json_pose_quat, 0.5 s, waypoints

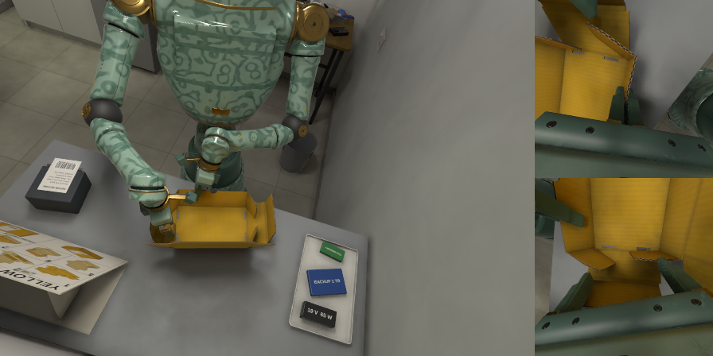R 487 -152 89, -13 11 -99, 97 23 -10, 104. L 393 -74 42, 34 -28 -90, -93 3 -36, 3. Base. Camera 884 -56 901, -54 21 -82, 10 98 19
{"right": {"position": [0.487, -0.152, 0.089], "rotation": [0.086, -0.621, -0.779, -0.002], "gripper": 0.104}, "left": {"position": [0.393, -0.074, 0.042], "rotation": [0.032, -0.660, 0.716, -0.223], "gripper": 0.003}, "base": [0.000, 0.000, 0.000]}

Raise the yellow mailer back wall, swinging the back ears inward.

{"right": {"position": [0.485, -0.139, 0.080], "rotation": [0.062, -0.650, -0.757, -0.037], "gripper": 0.110}, "left": {"position": [0.394, -0.074, 0.034], "rotation": [0.030, -0.661, 0.719, -0.214]}}
